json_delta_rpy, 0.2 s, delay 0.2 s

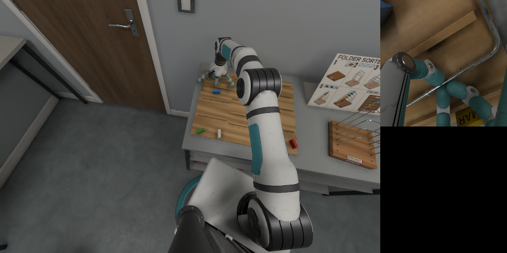R 662 406 9, 3 2 -100, 93 36 3, 8, tips 0 -12 133, 113 -36 129, 7 10 133, -8 10 133, -113 -37 129. Base. Camera -4 219 765, 37 21 -91, 49 -87 0

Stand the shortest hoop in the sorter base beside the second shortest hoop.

{"arm": {"grip": 0.00, "thumb": {"thumb_x": 0.0, "thumb_y": -1.0, "thumb_z": -0.6}, "middle": {"middle_x": -0.4, "middle_y": -0.1, "middle_z": -0.1}, "ring": {"ring_x": 0.2, "ring_y": -0.8, "ring_z": -0.3}}}
